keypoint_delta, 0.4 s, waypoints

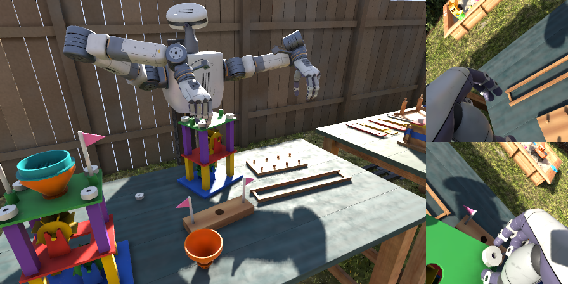R -45 256 767, -1 100 0, 61 0 -79, 22, tips 15 21 124, 15 73 126, 7 43 74, -10 41 65, -22 39 59. L 356 227 979, 0 100 0, -39 0 92, 60, tips 15 -9 124, 24 -84 125, 6 -84 125, -10 -40 66, -22 -40 59. Base. Camera 529, -1 40 92, 100 4 0

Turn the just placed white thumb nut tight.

R499500499491501474514500527t500500500i500500500m500500500r500499501l500500500 L501500500501500496497500504t500500500i500499500m500500500r500500499l500500500 B500500500
